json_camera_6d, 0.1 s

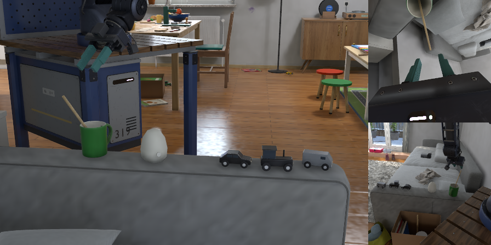R -252 -150 1241, -44 81 -39, 80 16 -57, 44. Camera 444, 0 -96 -28
{"arm": {"position": [-0.252, -0.150, 1.241], "rotation": [0.401, 0.565, 0.721, 0.803, 0.161, -0.573], "gripper": 0.044}}

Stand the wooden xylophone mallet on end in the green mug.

{"arm": {"position": [-0.247, -0.162, 1.243], "rotation": [0.401, 0.565, 0.721, 0.802, 0.163, -0.574], "gripper": 0.044}}
